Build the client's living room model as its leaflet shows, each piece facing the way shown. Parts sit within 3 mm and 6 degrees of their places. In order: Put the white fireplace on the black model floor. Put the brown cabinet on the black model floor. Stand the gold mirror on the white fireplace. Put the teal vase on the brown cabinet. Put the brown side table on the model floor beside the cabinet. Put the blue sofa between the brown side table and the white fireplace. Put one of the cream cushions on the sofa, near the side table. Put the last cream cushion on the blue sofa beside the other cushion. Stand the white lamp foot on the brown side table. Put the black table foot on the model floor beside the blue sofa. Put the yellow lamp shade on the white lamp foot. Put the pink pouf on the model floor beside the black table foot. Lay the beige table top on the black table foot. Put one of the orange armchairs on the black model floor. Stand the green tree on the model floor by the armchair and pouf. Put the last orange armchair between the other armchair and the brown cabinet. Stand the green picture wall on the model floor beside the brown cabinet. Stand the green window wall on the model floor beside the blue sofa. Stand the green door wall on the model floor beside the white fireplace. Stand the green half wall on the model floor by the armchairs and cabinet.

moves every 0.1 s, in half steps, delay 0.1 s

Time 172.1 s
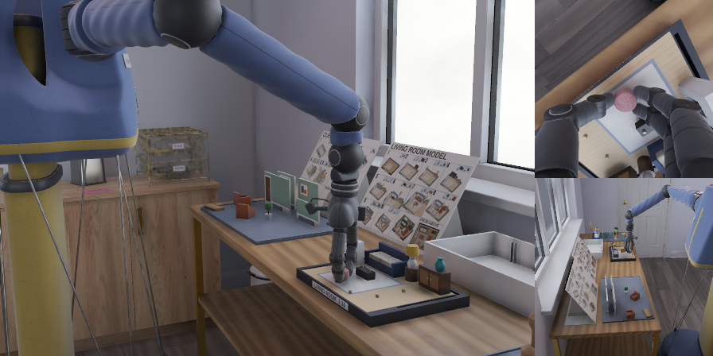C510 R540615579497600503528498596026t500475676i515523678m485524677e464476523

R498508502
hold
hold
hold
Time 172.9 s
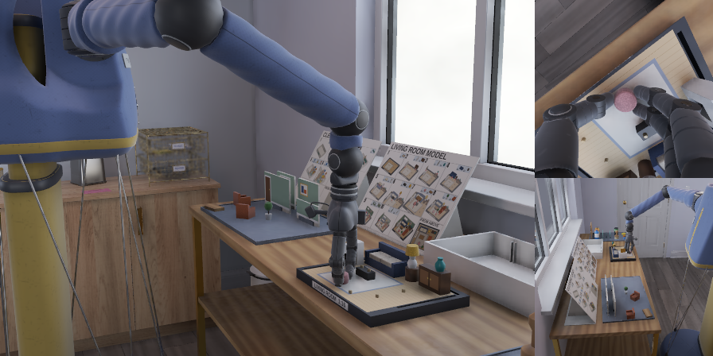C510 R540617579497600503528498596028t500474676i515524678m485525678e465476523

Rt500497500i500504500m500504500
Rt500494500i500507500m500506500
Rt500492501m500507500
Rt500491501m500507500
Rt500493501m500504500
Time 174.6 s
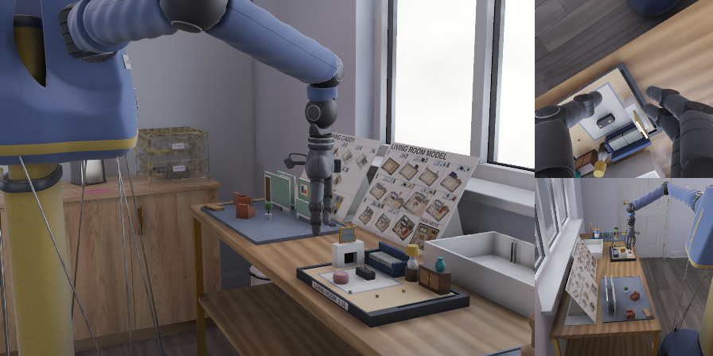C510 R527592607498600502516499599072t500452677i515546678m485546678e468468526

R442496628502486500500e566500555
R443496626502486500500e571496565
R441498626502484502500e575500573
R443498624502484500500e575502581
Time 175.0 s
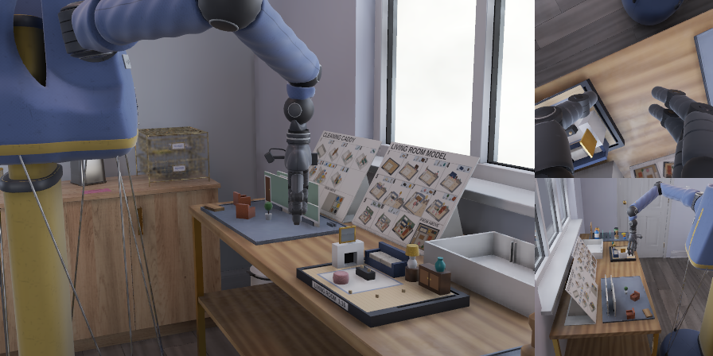C510 R516592634498600501505499600083t500447677i515552678m485552678e484467539

R443498622502484500500e574502589
R443496624502484500500
R443496624500486500500
R443498624500486500500e571510615
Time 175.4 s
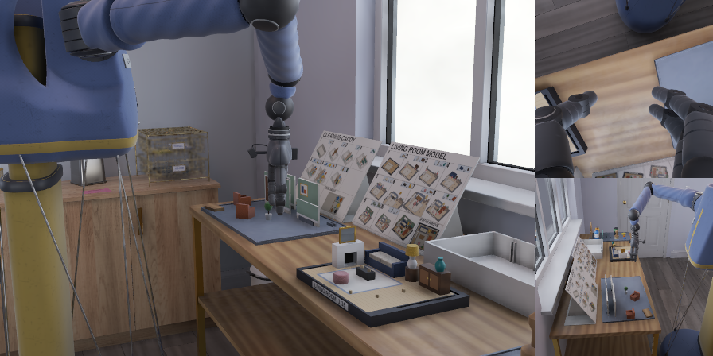C510 R504592660498600501493499600083t500447677i515552678m485552678e502467560

R443498624502484500500e565504627
R443498624502484500500
R443496624502484500500
R443498622500484500500e544512638
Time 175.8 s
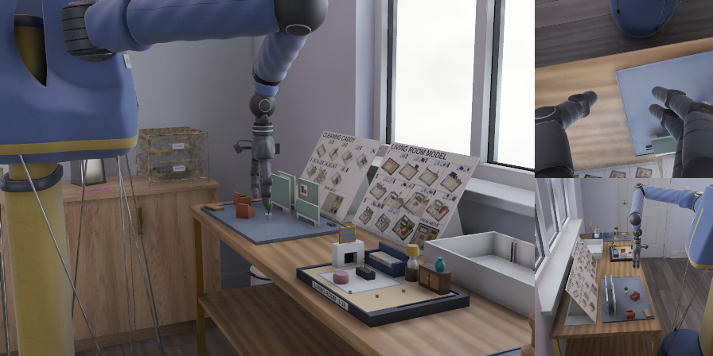C510 R492592687498600501482499598083t500447677i515552678m485552678e517468589

R443496624500486500500e536510646
R443498624502486500500e524510647
R443500622502484500500e516510641
R443498622502484500500e508512638
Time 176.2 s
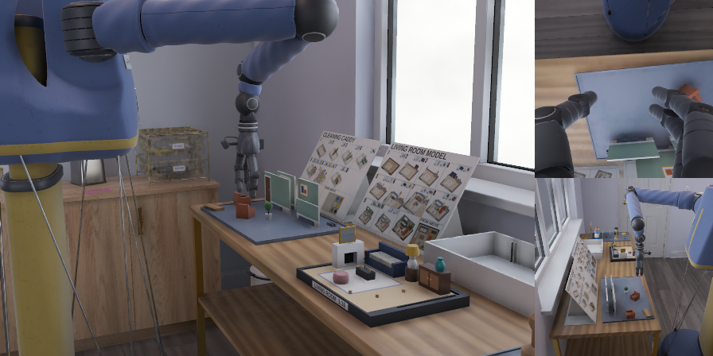C510 R481592713498600500471499596083t500447677i515552678m485552678e526470623

R443496624502486500500e500510638
R443500624502486498500
R445496624502484498500
R445498618502484500500e474482635
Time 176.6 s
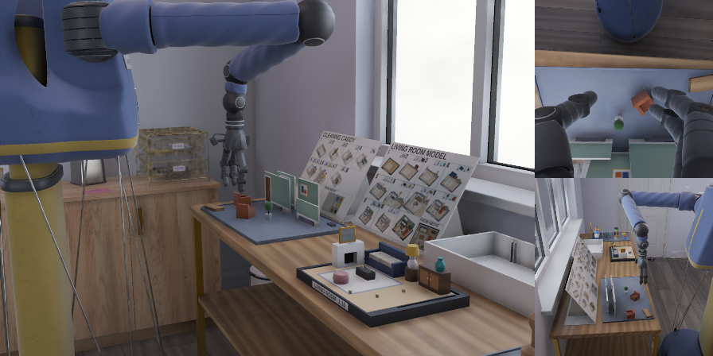C510 R469592739499600501461499592083t500447677i515552678m485552678e526471655

R449498606502488500500e469456627
R458498590502490498500e472474599
R467500571502492500500e477498569
R474502557502492500500e482508551
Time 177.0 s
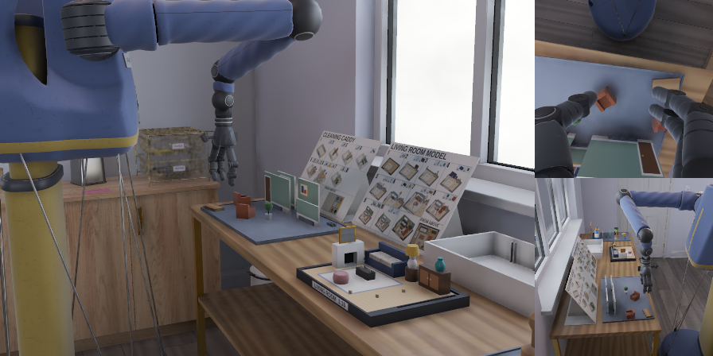C510 R459592762499600501452499588083t500447677i515552678m485552678e520466683

R478502555502492500500
R474510553502494500500
R474514553502494500500
R474520551500494498500
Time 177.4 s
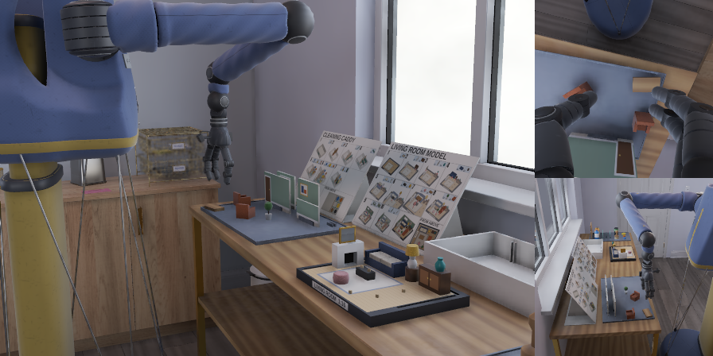C510 R454594774499600501447499585083t500447677i515552678m485552678e515468695

R478528547500494498500
R480536541
R483544531502496500500e485532529
R487548521e489548518
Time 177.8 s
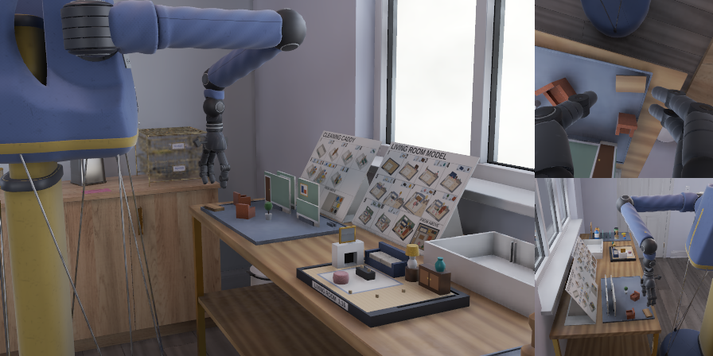C510 R449600784499600500444499583083t500447677i515552678m485552678e511474705

R493548514e496556504
R496538506e500544496
R498518500
R498500498500498498500
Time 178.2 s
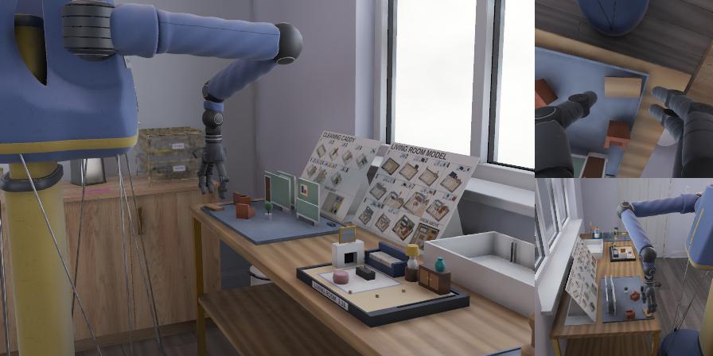C510 R447610788499600501443499582083t500447677i515552678m485552678e509483708

hold
hold
hold
hold
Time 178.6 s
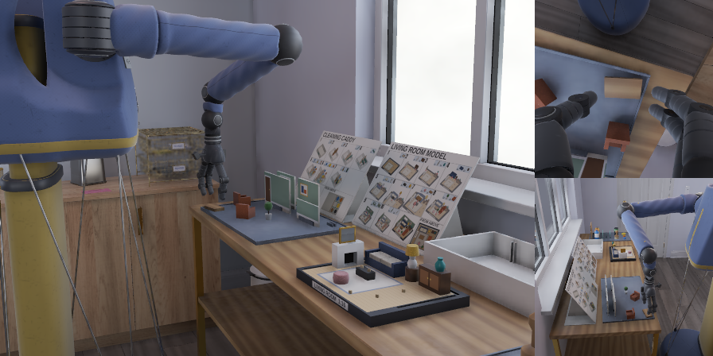C510 R447610788499600501442499582083t500447677i515552678m485552678e508483709

R500500498
hold
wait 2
R498514496502500500500
R498530494
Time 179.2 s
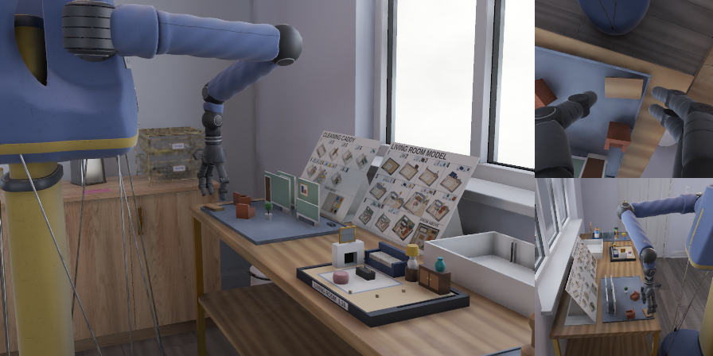C510 R448611787499600501442499582083t500447677i515552678m485552678e509483709

R498536494
R498532496
R498526498
R498520500
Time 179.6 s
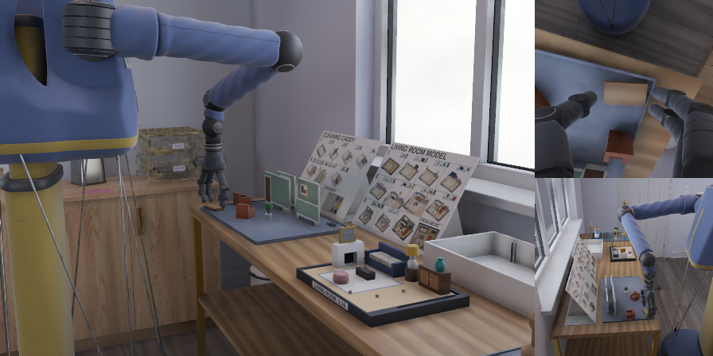C510 R448618786499600502442498582083t500447677i515552678m485552678e509489708

hold
R498502498
R502500492500500500500
R507500486
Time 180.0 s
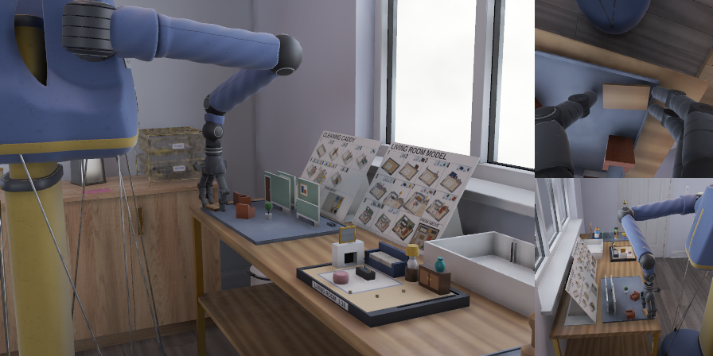C510 R448620786499600502442498582083t500447677i515552678m485552678e509491707

R509502484
R511504482
R511508482
R509510484m500495501
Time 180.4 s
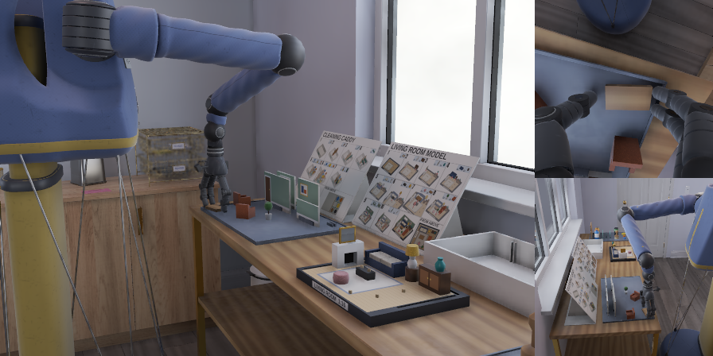C510 R450620783499600503442497582085t500447677i515553678m485556677e510491704

R502508492m500497501
Rt500503500i500496500m500496500
Rt500505500i500495500m500495500
Ri500495500
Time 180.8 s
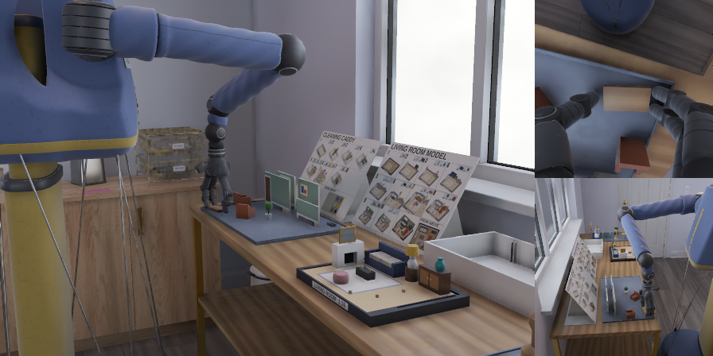C510 R451621782500600501442499582080t500450676i515552678m485552678e511491703

Ri500495500m500495500
Ri500495500m500495500
Ri500495500m500495500
Ri500495500m500495500
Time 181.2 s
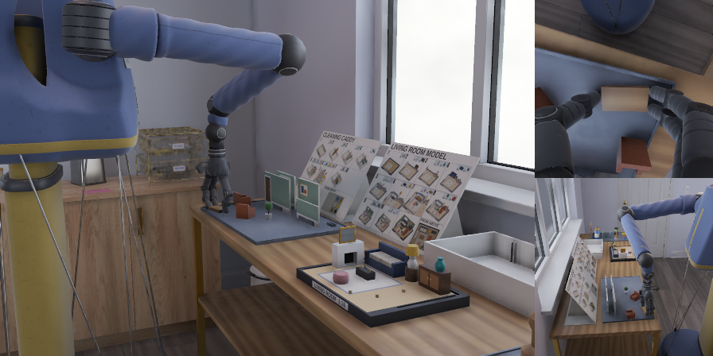C510 R451621781500600501442499582074t500452676i515548678m485549678e511491703

Rt500501500i500499500m500499500
Rt500505500i500497500m500497500
Rt500509500i500494500m500494500
Rt500511499i500493499m500492499
Rt500511499
R496504500t500512498i500492499m500492499
R496498502t500512499
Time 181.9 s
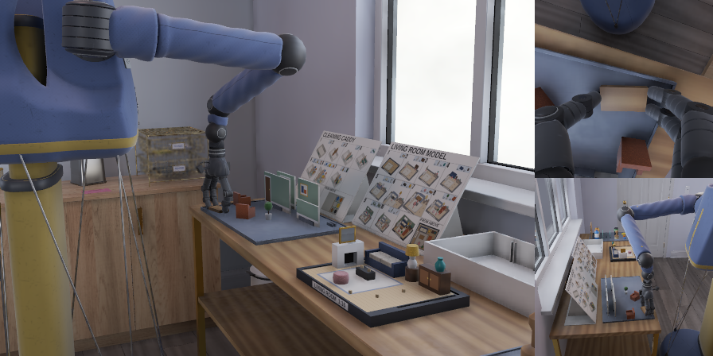C510 R451621781500600501442499582070t500453676i515545678m485546678e511491703

R496490502e504490494
R498478500
R498470500
R498478500
